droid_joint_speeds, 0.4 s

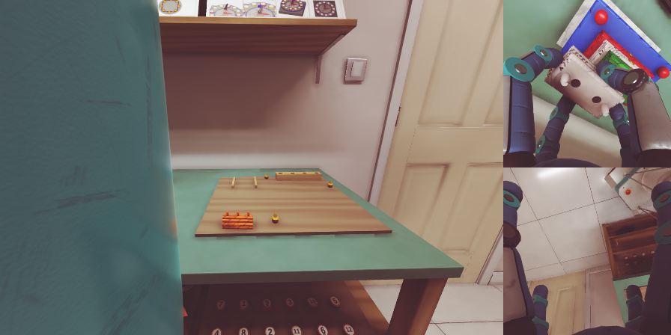R joints 20 146 6 100 -30 102 106, 273 -390 1247, 0 0 -100, 0 100 0, 126, tips 0 -73 123, 72 0 123, 0 72 123, -72 0 123. L joints 52 143 -93 84 133 -73 -4, 71 750 1017, 1 -1 -100, -62 -79 1, 32, tips 0 21 128, 37 0 125, 0 -25 125, -39 0 126. Torso joints 397. Base. Head 60 16. Camera 124 80 1036, 49 83 -27, 86 -51 0

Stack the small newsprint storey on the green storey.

[0.00, 0.00, 0.00, 0.00, 0.00, 0.00, 0.00, 0.00, 0.000, 0.000, 0.000, 0.000, 0.000, 0.000, 0.000, 0.000, 0.000, 0.000, 0.000, 0.000, 0.10, -0.01, -0.33, -0.27, 0.09, 0.01, -0.10, 0.87, 0.000, 0.000, 0.000, 0.000, 0.000, 0.000, 0.000, 0.000, 0.000, 0.000, 0.000, 0.000, 0.000, 0.000, 0.000, 0.000, 0.00, 0.00]
